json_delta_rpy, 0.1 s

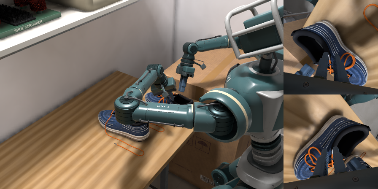R 421 -58 128, -14 43 -89, -82 46 34, 13. L 414 41 127, -8 -44 -90, 74 57 -35, 13. Base. Camera -278 889 919, 59 -56 -57, -70 -71 -3

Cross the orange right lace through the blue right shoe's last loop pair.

{"right": {"position": {"x": -1.6, "y": 1.8, "z": -2.2}, "rotation": {"roll": -0.2, "pitch": 0.8, "yaw": -1.6}}, "left": {"position": {"x": -1.2, "y": -0.6, "z": -1.8}, "rotation": {"roll": -0.1, "pitch": 0.9, "yaw": 1.4}}}
